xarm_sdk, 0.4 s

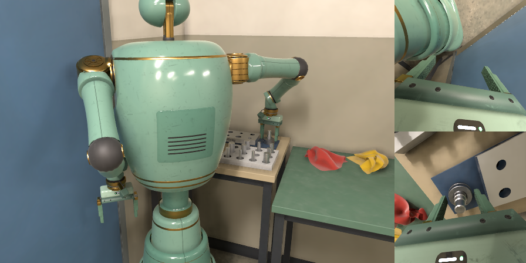R 347 -582 889, 0 0 -100, 78 63 0, 64. L 33 205 775, 0 0 -100, 0 100 0, 110. Base. Camera -1053 256 1448, 90 -29 -31, -31 -95 0
right.set_servo_cartesian([346.8, -582.1, 889.1, -179.9, -0.2, 128.8])
right.set_gripper_position(494)
left.set_servo_cartesian([33.5, 205.2, 774.6, -180.0, -0.2, 179.9])
left.set_gripper_position(850)
base.move(0.0, 0.0, 0.0)

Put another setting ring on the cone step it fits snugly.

right.set_servo_cartesian([347.2, -569.4, 946.1, -179.9, -0.2, 128.8])
left.set_servo_cartesian([33.4, 205.4, 774.5, -180.0, -0.2, 179.9])
